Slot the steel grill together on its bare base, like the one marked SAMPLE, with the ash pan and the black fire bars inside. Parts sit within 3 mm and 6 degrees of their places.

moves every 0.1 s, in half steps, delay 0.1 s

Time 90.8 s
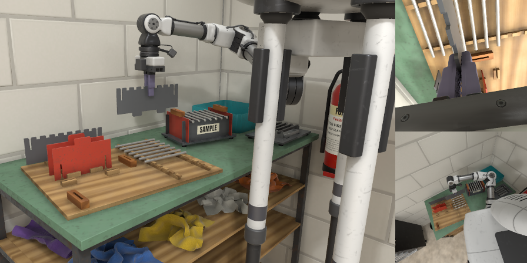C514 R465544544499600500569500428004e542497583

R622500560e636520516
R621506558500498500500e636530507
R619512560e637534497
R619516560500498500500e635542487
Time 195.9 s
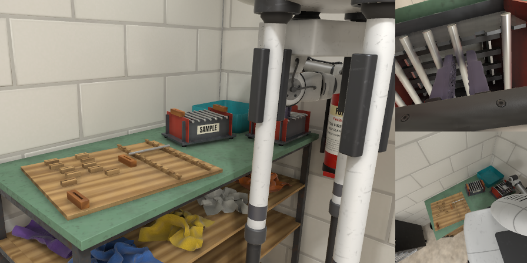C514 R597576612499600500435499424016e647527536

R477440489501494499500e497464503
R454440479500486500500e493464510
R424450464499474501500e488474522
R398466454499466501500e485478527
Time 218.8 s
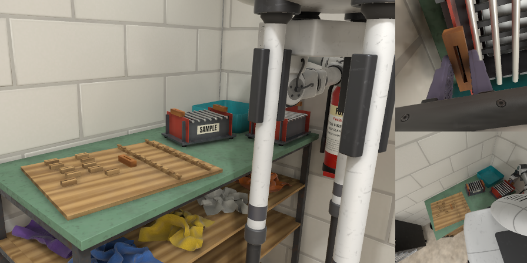C514 R612567644500600500435500424021e634520557

R500506503
R500508500
R499512499
R499514499
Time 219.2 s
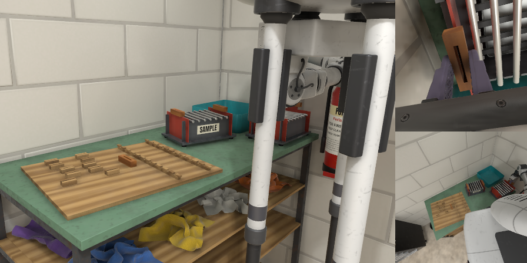C514 R611568644500600500435500424021e634521557

R500512500
R500510500
R500510500
R500508500
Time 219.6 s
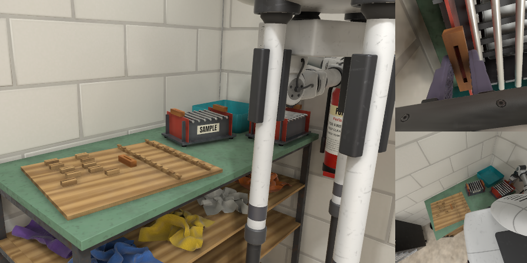C514 R611570644500600500435500424021e634522557

hold
hold
R500500500500500500511
hold
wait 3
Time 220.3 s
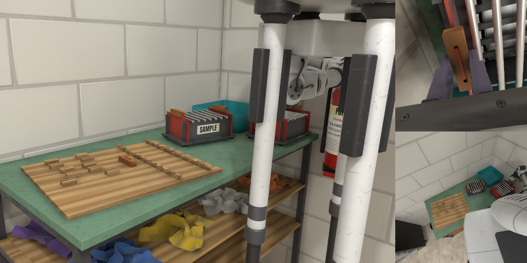C514 R611571644500600500435500424021e634523557

hold
R500488500
R500464500
R494446495500500500506e497470500
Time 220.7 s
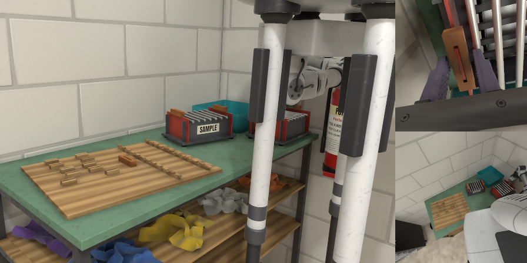C514 R611570644500600500435500424032e634523557

R483444486e501470493
R458462469e508478486
R428486446499502501500e516494477
R406502428e519502474
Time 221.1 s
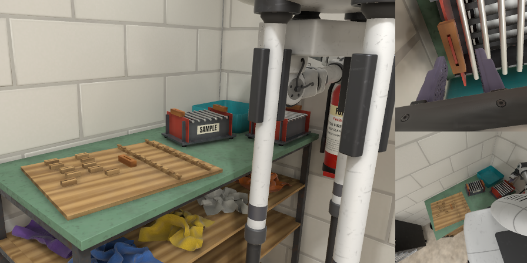C514 R608560641500600501435501424038e635517556

R396504421500502500500e516502477
R393502421500502500500e509504487
R394502420e503502497
R394502420499502501500e497496503
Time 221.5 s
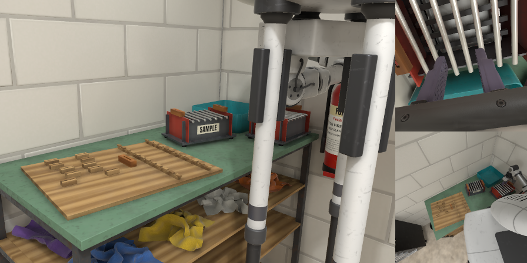C514 R588560626500600501434501425038e638517551

R393502421499502501500e492496512
R393504421499504501500e484494520
R393508421e481496526
R396514421e476496532
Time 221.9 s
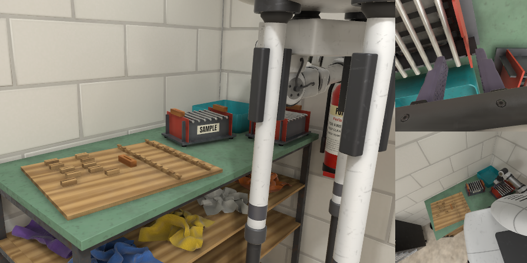C514 R567561609500600501432501426038e637516553

R394518423499502501500e467494541
R394520423e456494549
R396520421499502501500e449496554
R397520423499502501500e437492559
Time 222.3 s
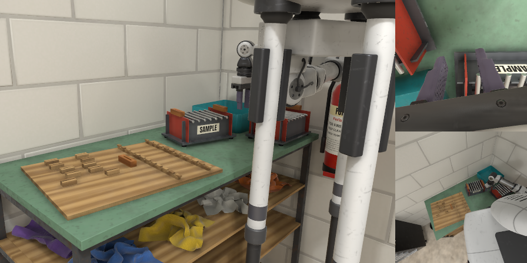C514 R546564593500600501431501427038e630515561

R397520423e428490562
R397520423499502501500e416488564
R397520423e404490564
R397520423500502500500e392488563
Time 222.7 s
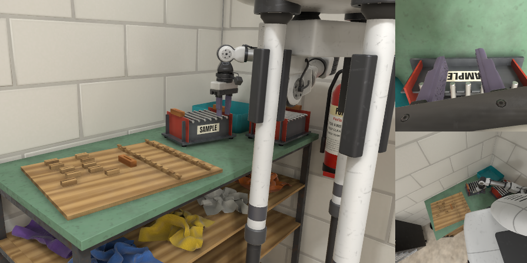C514 R522569575500600500430500428038e610512576

R397520423500502500500e382492559
R397520423499502501500e371492549
R396520424499502501500
R396520424
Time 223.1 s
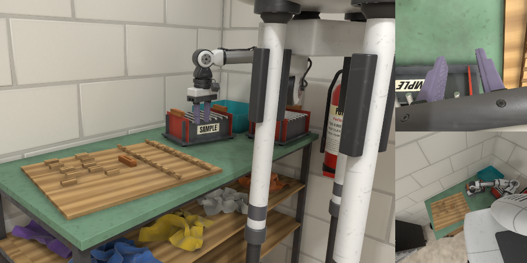C514 R502573558500600500429500429038e584510587

R397520423500502503500
R397518423500504503500e359500507
R397518423e358500496
R396518424500502500500e359504486
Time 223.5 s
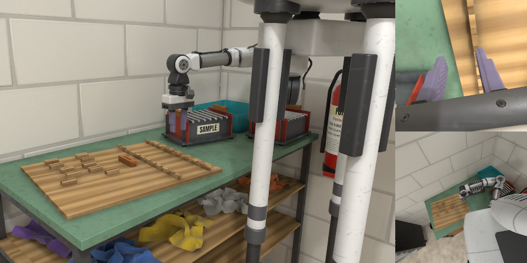C514 R481577542500600500428500431038e554510589

R397520423e363510476
R397520423499502501500e369510465
R397520423
R407518432
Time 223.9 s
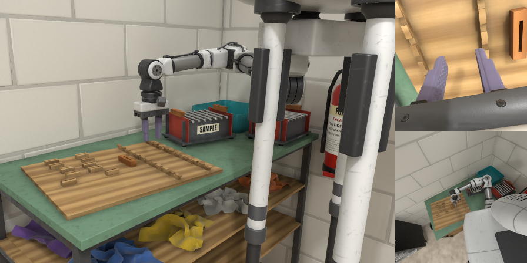C514 R462580528501600500427500432038e533512584

R426514447
R454508468
R481504485
hold
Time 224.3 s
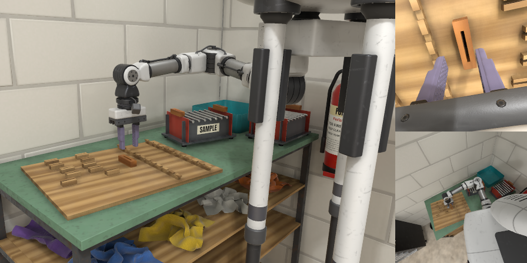C514 R447583516500600500427500432038e515516576

hold
hold
hold
R499518501e499498499
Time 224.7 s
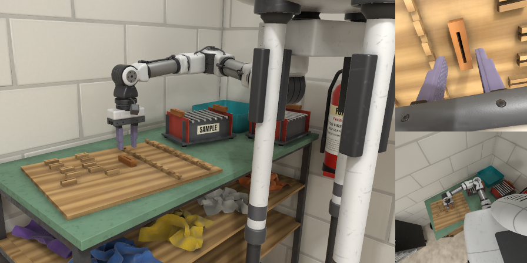C514 R447584516500600499427500432038e515516576

R499536501e494510497
R497548500
R500548500500502500500
R500540500
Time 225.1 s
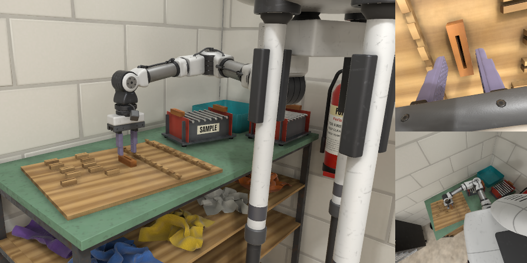C514 R447589516500600500427500432038e514518576

R500528500
R500516500
R500506500
hold
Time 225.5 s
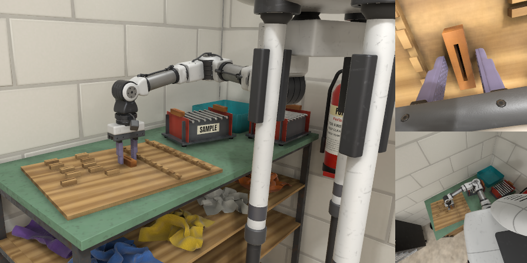C514 R447596516500600500426500432038e514521576

hold
R500500500500500500462
hold
hold
hold
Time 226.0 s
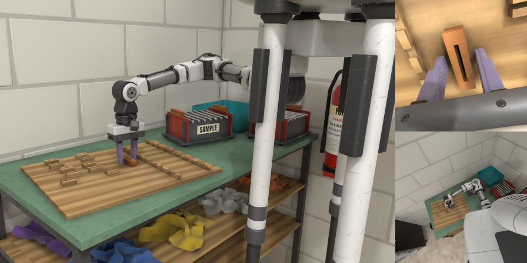C514 R447596516500600500426500432031e514522576

hold
hold
R500488500
R500468500
R510454510e516470507
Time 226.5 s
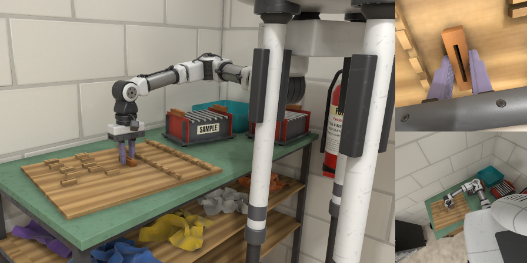C514 R447595516500600500426500432021e514520576

R529454525500498500500e537466519
R554454545e568466533
R578454563500498500500
R594450575501498499500
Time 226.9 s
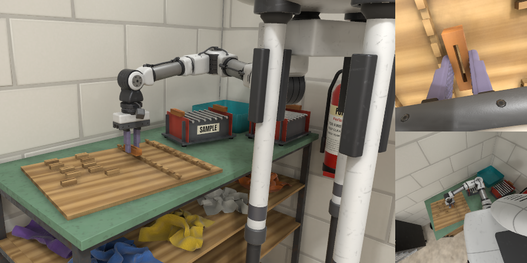C514 R454585523499600500427499432021e527514582

R600448577e629472538
R600446577500496497500e631470527
R601448576e641474520
R601448576e640480508
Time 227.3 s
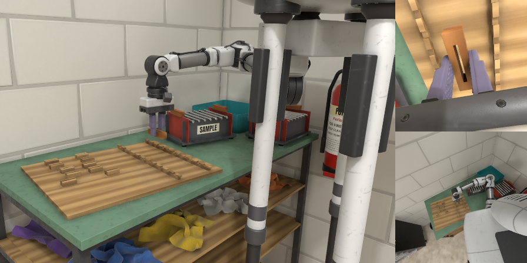C514 R474574539500600500429500430021e554508588

R603448575500498500500e643486497
R603448575500496500500e640492486
R604448573e638498476
R607460573500498497500e635506467
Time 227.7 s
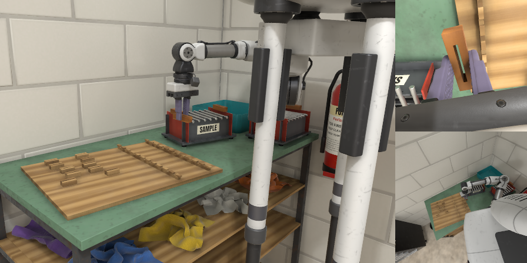C514 R494564554499600500430499429021e583507586

R610480573500496497500e632516459
R614494574e631530451
R617500574e624534441
R617502571500498500500e615534433
